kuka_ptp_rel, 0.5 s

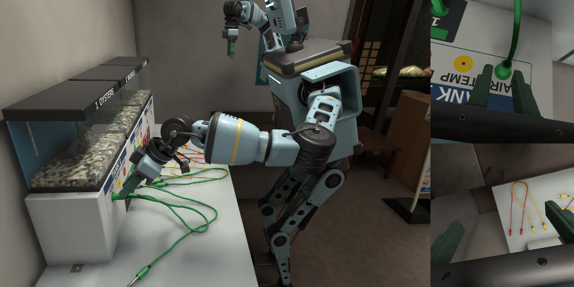R joints 23 126 34 119 -41 98 -136, 295 -316 401, 0 0 -100, 0 100 0, 110. L joints 89 63 -62 79 68 -57 16, 653 502 158, 66 2 -76, -2 100 1, 26. Torso joints 457. Base. Camera 479 1061 545, -8 -90 -42, -100 7 3

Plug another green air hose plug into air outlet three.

R: PTP_REL {A1 0.11, A2 0.05, A3 0.08, A4 -0.08, A5 0.08, A6 0.08, A7 0.01}
L: PTP_REL {A1 3.00, A2 -1.50, A3 -3.27, A4 19.17, A5 -10.11, A6 -14.73, A7 26.80}
